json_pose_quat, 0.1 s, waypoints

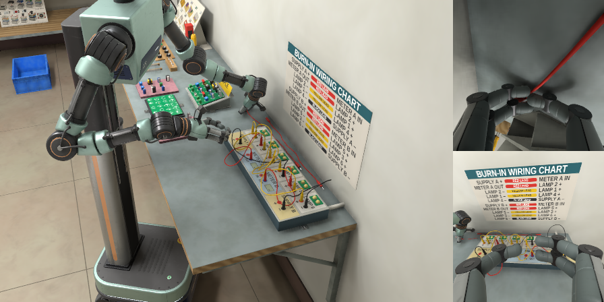R 421 -145 324, 77 54 -33, 57 -82 0, 18, tips 0 -18 130, 12 17 131, -12 17 130. L 396 524 8, -32 49 -81, -54 -80 -27, 0, tips 0 7 127, 12 -6 129, -12 1 126. Base. Camera 658 -1449 1197, -14 80 -59, 98 18 0
{"right": {"position": [0.421, -0.145, 0.324], "rotation": [0.175, -0.777, -0.246, -0.552], "gripper": 0.018, "thumb": [0.000, -0.018, 0.130], "index": [0.012, 0.017, 0.131], "middle": [-0.012, 0.017, 0.130]}, "left": {"position": [0.396, 0.524, 0.008], "rotation": [0.207, -0.921, 0.241, 0.226], "gripper": 0.000, "thumb": [0.000, 0.007, 0.127], "index": [0.012, -0.006, 0.129], "middle": [-0.012, 0.001, 0.126]}, "base": [0.000, 0.000, 0.000]}

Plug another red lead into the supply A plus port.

{"right": {"position": [0.420, -0.146, 0.324], "rotation": [0.174, -0.777, -0.246, -0.553], "index": [0.012, 0.017, 0.130], "middle": [-0.012, 0.017, 0.131]}, "left": {"position": [0.396, 0.524, 0.047], "rotation": [0.211, -0.920, 0.240, 0.227], "thumb": [0.000, 0.001, 0.125], "index": [0.012, 0.001, 0.127], "middle": [-0.012, 0.002, 0.127]}}
